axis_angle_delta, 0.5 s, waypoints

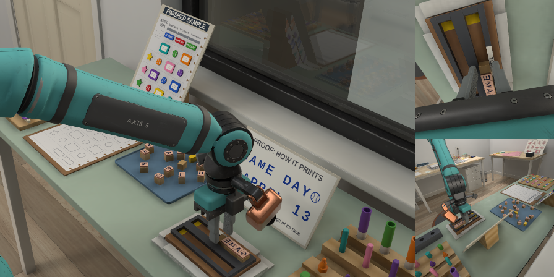R 419 -237 791, -1 0 -100, 96 -29 0, 28. Camera -314 -647 1536, 72 44 -53, 53 -85 2

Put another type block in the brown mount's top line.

position: 4.3 5.8 3.4; rotation: 0.48 -0.88 0.03 0.4
